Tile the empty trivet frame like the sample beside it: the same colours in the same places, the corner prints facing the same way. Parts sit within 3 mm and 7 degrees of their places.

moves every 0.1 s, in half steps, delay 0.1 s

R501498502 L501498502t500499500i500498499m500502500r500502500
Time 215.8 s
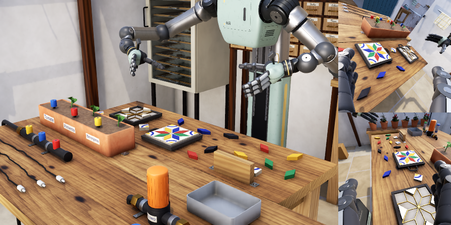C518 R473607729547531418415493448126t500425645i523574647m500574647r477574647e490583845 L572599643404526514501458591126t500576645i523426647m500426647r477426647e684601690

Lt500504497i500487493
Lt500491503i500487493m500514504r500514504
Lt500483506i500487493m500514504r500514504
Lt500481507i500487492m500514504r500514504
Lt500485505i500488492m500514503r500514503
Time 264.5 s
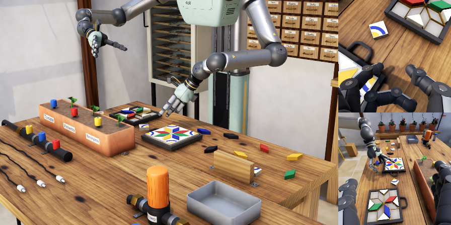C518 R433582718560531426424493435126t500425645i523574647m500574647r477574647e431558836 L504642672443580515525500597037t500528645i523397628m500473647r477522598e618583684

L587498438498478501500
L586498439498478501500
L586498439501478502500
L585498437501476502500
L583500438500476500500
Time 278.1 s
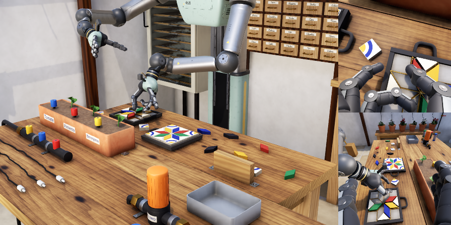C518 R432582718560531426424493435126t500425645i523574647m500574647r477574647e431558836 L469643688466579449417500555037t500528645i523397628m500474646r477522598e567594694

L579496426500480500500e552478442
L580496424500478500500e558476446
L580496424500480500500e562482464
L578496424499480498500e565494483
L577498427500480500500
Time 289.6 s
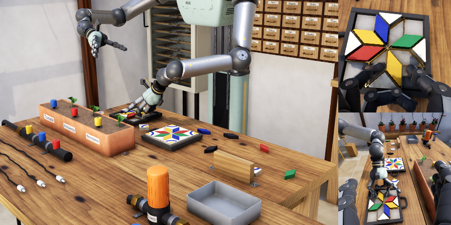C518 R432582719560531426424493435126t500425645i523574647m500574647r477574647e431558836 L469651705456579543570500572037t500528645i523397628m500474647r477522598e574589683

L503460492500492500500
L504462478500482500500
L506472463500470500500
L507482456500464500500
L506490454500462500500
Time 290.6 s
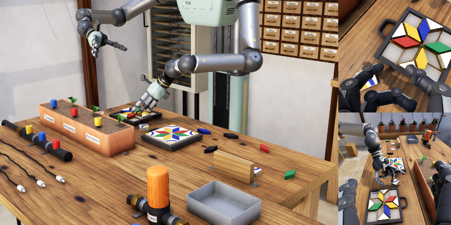C518 R432582719560531426424493435126t500425645i523574647m500574647r477574647e431558836 L470642686440579514523500597037t500528645i523397628m500474647r477522598e589592687

L505504457500462500500
L503510458498464501500
L503518462498468501500
L503524476498478501500
L504526489498490501500
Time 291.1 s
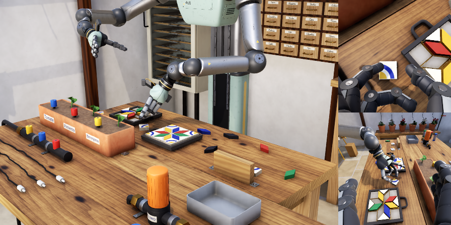C518 R432582719560531426424493435126t500425645i523574647m500574647r477574647e431558836 L470646673439579494489500599037t500528645i523397628m500474647r477522598e592594691

L504518498
hold
L501498502500500500500
hold
Lt500508500m500492500
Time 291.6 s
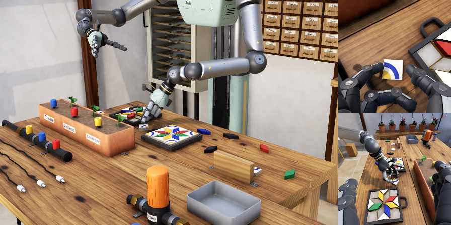C518 R432582719560531426424493435126t500425645i523574647m500574647r477574647e431558836 L470648673439579493488500599037t500528645i523397628m500474647r477522598e592595692

hold
hold
hold
hold
hold
hold
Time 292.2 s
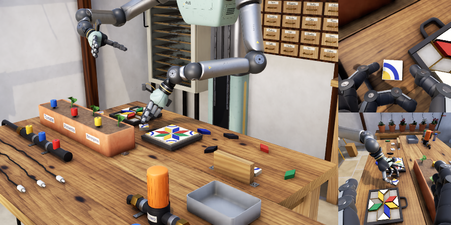C518 R432582719560531426424493435126t500425645i523574647m500574647r477574647e431558836 L470648673439579493488500599052t500536645i523397628m500466647r477522598e592595692

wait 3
L503510501
L504520498500498500500
L504522498
L503520501
L503516501
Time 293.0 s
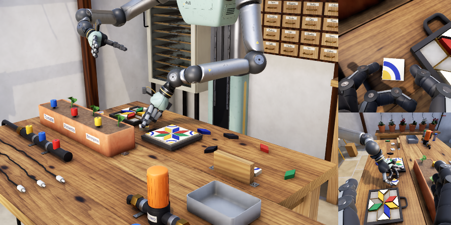C518 R432582719560531426424493435126t500425645i523574647m500574647r477574647e431558836 L471653673439579492487500599052t500536645i523397628m500466647r477522598e592595693

L503512501
hold
hold
hold
L502500499t500491500m500509500
hold
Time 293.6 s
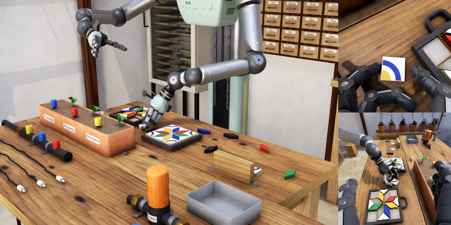C518 R432582719560531426424493435126t500425645i523574647m500574647r477574647e431558836 L471655673439579492487500599050t500535645i523397628m500467647r477522598e592595693

Lm500508500
Lt500495500m500505500
Lt500495500m500505499
Lt500493499m500507499
L503498501t500492499m500509498
Lt500491498m500511497
Lt500490498m500513497
Lt500490497
hold
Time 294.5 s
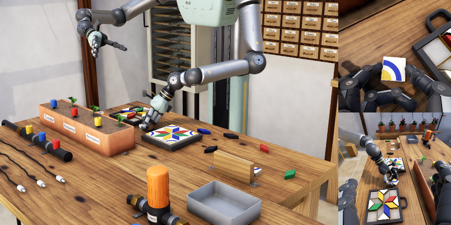C518 R432582719560531426424493435126t500425645i523574647m500574647r477574647e431558836 L471655673439579492487500599036t500526645i523397628m500473647r477522598e592595693

hold
L501480502e499496489
L503460505500498500500e502496490
L506446524500488500500e510504511
L512444550500476500500e517510529
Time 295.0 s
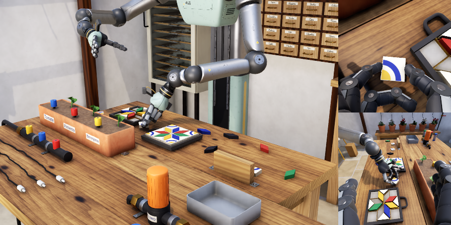C518 R432582718560531426424493435126t500425645i523574647m500574647r477574647e431558836 L471648675440579490483500599036t500526645i523397628m500472648r477522598e593595693

L513458565498470501500e520512535
L513476570498466501500e516510523
L515488569500466500500e504500500
L516494568500466500500
L514496563498468501500
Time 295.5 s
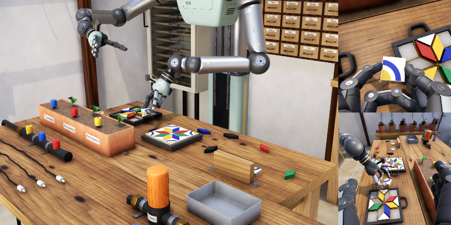C518 R432582719560531426424493435126t500425645i523574647m500574647r477574647e431558836 L474642691445579474457500590036t500526645i523397628m500472648r477522598e596596695

L515498555498470501500
L514502554500470500500
L515506555500472500500
L513508552500474500500
L510514533499480498500
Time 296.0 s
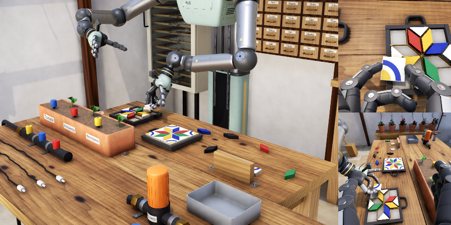C518 R432582719560531426424493435126t500425645i523574647m500574647r477574647e431558836 L478643708455579459432500574036t500526645i523397628m500472648r477522598e570586681

L505516520499490498500
L506510512500496500500
hold
hold
L501498502
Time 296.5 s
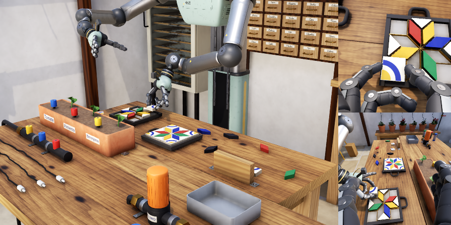C518 R433582719560531426424493435126t500425645i523574647m500574647r477574647e431558836 L479645710457579456429500570036t500526645i523397628m500472648r477522598e564585681

hold
L501500502
L500504504500498500500
L497508508
L497512508500498500500
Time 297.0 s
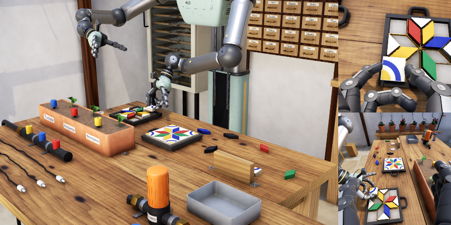C518 R432582719560531426424493435126t500425645i523574647m500574647r477574647e431558836 L478647711458579456428500570036t500526645i523397628m500472648r477522598e563586683

L500512504
L504510503
L504506503
L503502501
L502502499
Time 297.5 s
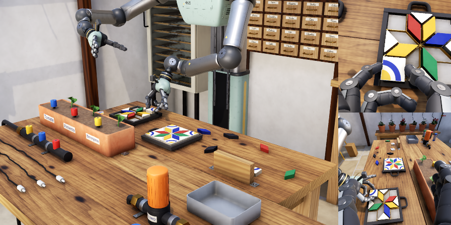C518 R432582719560531426424493435126t500425645i523574647m500574647r477574647e431558836 L477650712458579456428501569036t500526645i523397628m500472648r477522598e564588685

hold
hold
hold
Lt500515500m500491500
Lm500490500
Lt500515499m500490500
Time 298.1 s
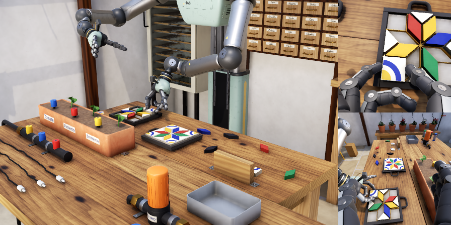C518 R432582719560531426424493435126t500425645i523574647m500574647r477574647e431558836 L477650712458579456428501569047t500533645i523397628m500468648r477522598e565588685

Lt500510499m500495500
Lt500502500m500500499
Lt500499500m500503500
Lt500497501
Lt500495501m500502500
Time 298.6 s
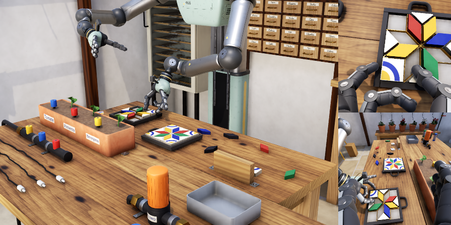C518 R432582719560531426424493435126t500425645i523574647m500574647r477574647e431558836 L477650712458579456428500569054t500537645i523397628m500466647r477522598e565588685

Lt500493501
Lt500496501
Lt500500499
Lt500503500
L504496500m500499500
L508484494t500502500
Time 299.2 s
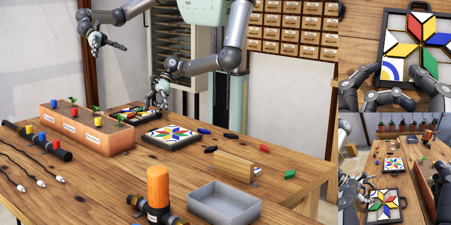C518 R432582719560531426424493435126t500425645i523574647m500574647r477574647e431558836 L478650712458579456428501569051t500535645i523397628m500466647r477522598e565588685

L513470482
L528468454
L547476429
L557484417501498502500
L559488414
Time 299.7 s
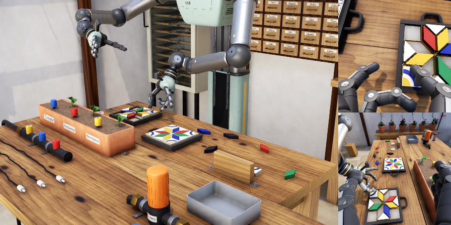C518 R432582718560531426424493435126t500425645i523574647m500574647r477574647e431558836 L486644697458579456427500569053t500536645i523397628m500466647r477522598e580585678

L558492415
L555494414498500501500e629504529
L556496411e618496534
L555496409e605492539
L556496411e589488538
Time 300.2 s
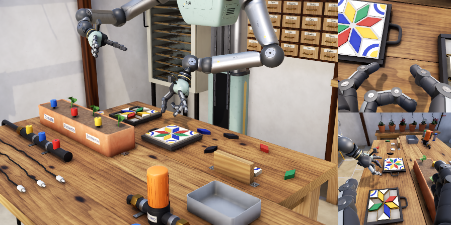C518 R432582719560531426424493435126t500425645i523574647m500574647r477574647e431558836 L501642673458579455427500569053t500536645i523397628m500466647r477522598e614586686

L556496411499500503500e568484528
L558496410e555480515
L558498410e544480507
L554496412e532490515
L552496413e522500525
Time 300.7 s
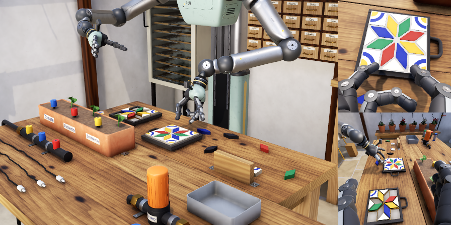C518 R433582718560531426424493435126t500425645i523574647m500574647r477574647e431558836 L516642648457578455427500569053t500536645i523397628m500466647r477522598e629581691

L555498414498498501500e516500519
L557498413e514488497
L556498411e512478480
L555498409e511474472
L556500411e508474471
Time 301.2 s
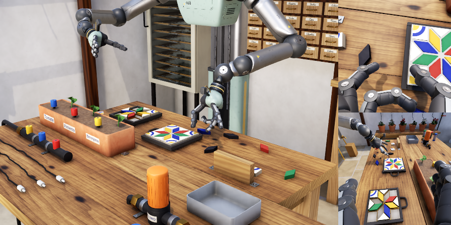C518 R433582718560532426424493435126t500425645i523574647m500574647r477574647e431558836 L531642624457578454427500568053t500536645i523397628m500466647r477522598e634577690

L556498411e504476473
L555498414498498501500e501478475
L555498414e497480472
L557498413e492482471
L555500414e486484469
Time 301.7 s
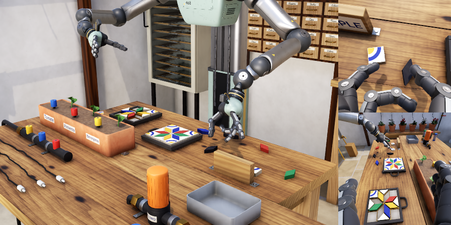C518 R433582718560532426424493435126t500425645i523574647m500574647r477574647e431558836 L548642597457577453426500568053t500536645i523397628m500466647r477522598e634570682

L553500415e481486467
L555500414e476486465
L557502413e468486464
L556504416498498501500e460488462
L552508422
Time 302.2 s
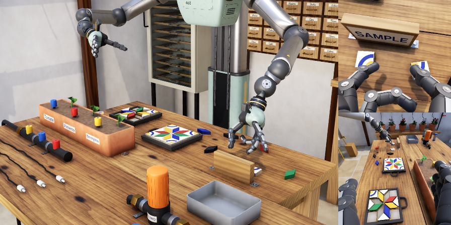C518 R433582718560532426424493435126t500425645i523574647m500574647r477574647e431558836 L561644575457577453426500567053t500536645i523397628m500466647r477522598e627566673

L548514431
L531518455
L516520478
L507514496
hold
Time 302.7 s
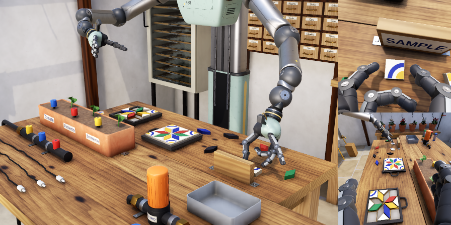C518 R433582718560532426424493435126t500425645i523574647m500574647r477574647e431558836 L568649563457577453426500567053t500536645i523397628m500466647r477522598e617565666

hold
hold
hold
hold
L499496503
L497496504
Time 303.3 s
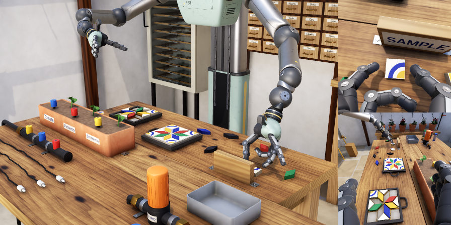C518 R433582718560532426424493435126t500425645i523574647m500574647r477574647e431558836 L568649563457577452426500567053t500536645i523397628m500466647r477522598e617566666

hold
hold
hold
L500508504
L498518505
L498522505
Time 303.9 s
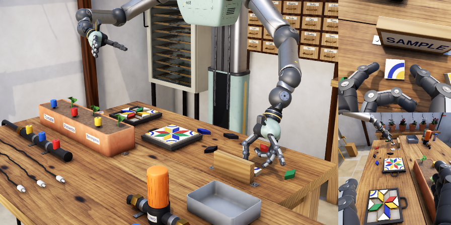C518 R433582718560532426424493435126t500425645i523574647m500574647r477574647e431558836 L568650564457577452426500567053t500536645i523397628m500466647r477522598e615566666

L500520504
L500516504
L501510502
L501506502
hold
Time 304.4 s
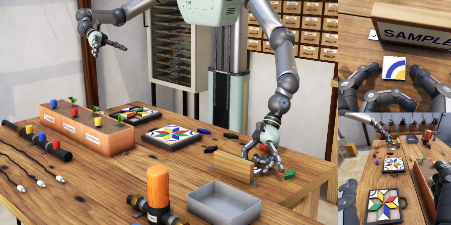C518 R433582718560532426424493435126t500425645i523574647m500574647r477574647e431558836 L568655564457577452426500567053t500536645i523397628m500466647r477522598e612568666

hold
hold
Lt500490500m500510500
hold
hold
hold
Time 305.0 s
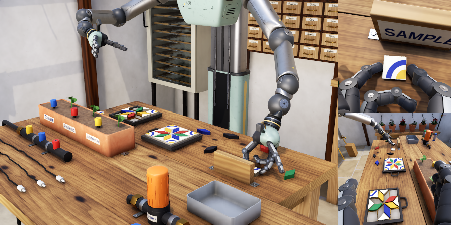C518 R433582718560532426424493435126t500425645i523574647m500574647r477574647e431558836 L568656564457577452426500567038t500529645i523397628m500473647r477522598e612568666

Lt500495499m500504499
Lt500494498m500507498
Lt500492498m500508497
Lt500491497m500510497
Lt500491497m500511497
Lt500491497m500513497
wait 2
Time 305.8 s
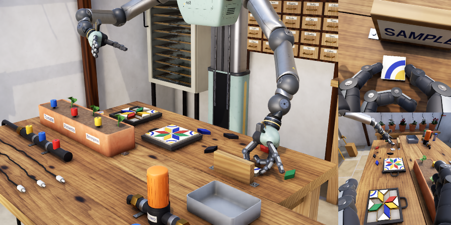C518 R433582718560532426424493435126t500425645i523574647m500574647r477574647e431558836 L568656564457577452426500567036t500526644i523397628m500473647r477522598e612568666

L498478505
L494460514
L478454540
L458458568
L447468585e557506541
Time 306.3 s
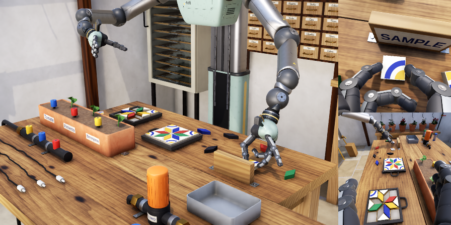C518 R433582718560532426424493435126t500425645i523574647m500574647r477574647e431558836 L564648569457577452426500567036t500526644i523397628m500472647r477522598e623568672

L440476589e545506536
L440486589501502502500
L441490591
L442490590
L442492590498502501500e507516528
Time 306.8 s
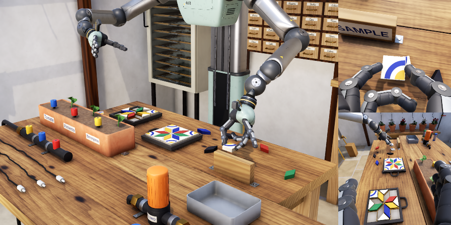C518 R433582718560532426424493435126t500425645i523574647m500574647r477574647e431558836 L549644594457577453426500567036t500526644i523397628m500472647r477522598e633571682

L441494591e504518525
L441496591500502500500e498522523
L442496590e492526524
L444496589e489526526
L443496592e486528525
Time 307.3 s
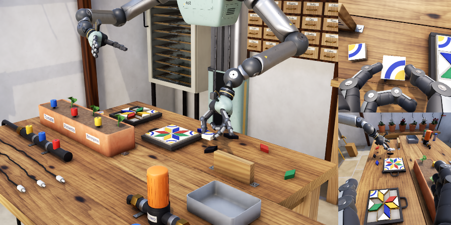C518 R433582718560532426424493435126t500425645i523574647m500574647r477574647e431558836 L532642618457577453427500568036t500526644i523397628m500472647r477522598e633577689

L442496590e481530525
L444496589500502500500e479532524
L444496589e475530522
L442498590e471528519
L442498590e469526514
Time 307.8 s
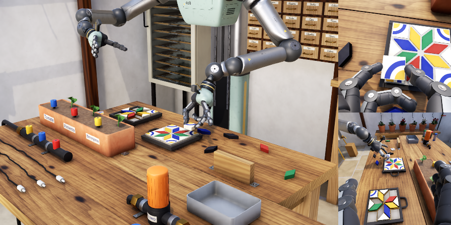C518 R433582718560531426424493435126t500425645i523574647m500574647r477574647e431558836 L516642643456577453427500568036t500526644i523397628m500472647r477522598e627585696

L442498590e462524506
L444498589498502501500e456520493
L443498587e446516482
L442500590e429516475
L444498589e416516471
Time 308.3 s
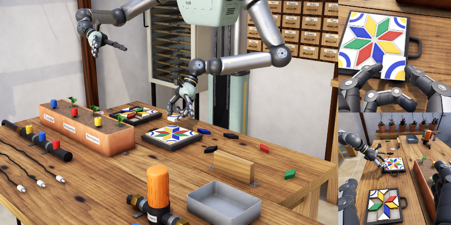C518 R433582719560532426424493435126t500425645i523574647m500574647r477574647e431558836 L500642667456577453428500569036t500526644i523397628m500472647r477522598e613590693

L447498590e401514472
L447500590e387512476
L446500588e377508488
L446500588e369504502
L445498591500500500500e361492505
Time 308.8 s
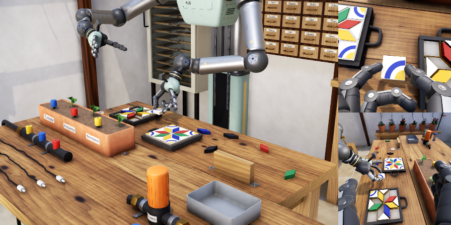C518 R432582719560531426424493435126t500425645i523574647m500574647r477574647e431558836 L483642694455576453428500569036t500526644i523397628m500472647r477522598e582593688

L443498592e357476501
L444500589e365466503
L448500587e391472519
L449500589e419486539
L450502588e446502557
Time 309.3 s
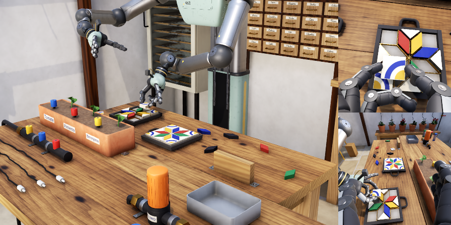C518 R432582719560531426424493435126t500425645i523574647m500574647r477574647e431558836 L468643716455576453428500569036t500526644i523397628m500472647r477522598e548585692

L455506579500502500500
L472510555
L487512531
L497508513
hold
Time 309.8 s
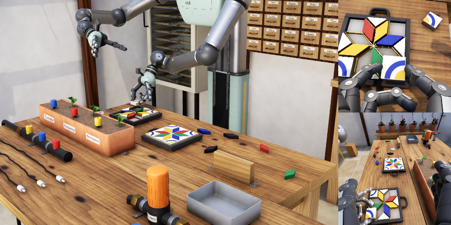C518 R432582719560531426424493435126t500425645i523574647m500574647r477574647e431558836 L459646731455576453428501570036t500526644i523397628m500472647r477522598e543588704

hold
hold
L503498501
hold
L503500501
